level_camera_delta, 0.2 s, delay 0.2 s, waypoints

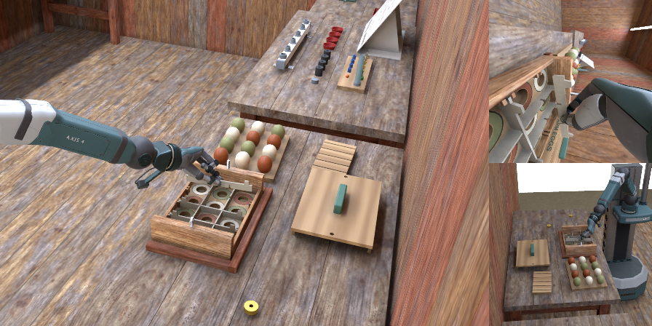R -23 775 1133, 77 62 -10, 24 -14 96, 0, tips 16 39 124, 17 53 126, 6 44 67. Base. Camera 858, 3 54 84, 100 -6 0

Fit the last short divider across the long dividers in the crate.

R501515501501500499500t501505498i501495499m500500500 B500500500
